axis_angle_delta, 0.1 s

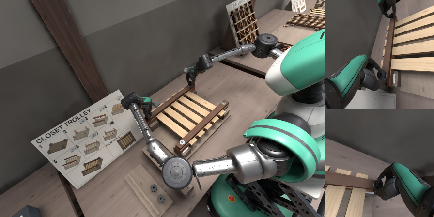R 616 -40 132, 2 2 -100, 94 -35 1, 13, tips 15 26 124, 15 65 125, 6 43 66, -10 40 59, -21 40 53. L 621 300 131, -1 1 -100, -55 83 1, 13, tips 16 -28 124, 15 -67 125, 7 -44 66, -10 -40 58, -21 -40 53. Base. Camera 127 580 758, 54 -41 -73, -69 -72 -10

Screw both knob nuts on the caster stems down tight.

right position: -0.1 0.0 0.0; rotation: -0.03 0.01 -1.00 19.6; gripper: 0.0; thumb: 0.1 0.6 -0.1; index: 0.0 -0.8 -0.2; middle: 0.0 0.0 0.0; ring: 0.0 0.0 0.0; little: 0.0 0.0 -0.1
left position: 0.0 -0.1 0.1; rotation: -0.02 0.00 -1.00 19.8; gripper: 0.0; thumb: 0.0 -0.7 -0.2; index: 0.1 0.8 -0.2; middle: 0.0 0.0 0.0; ring: 0.0 0.0 0.0; little: 0.0 0.1 0.0
base: 0.0 0.0 0.0
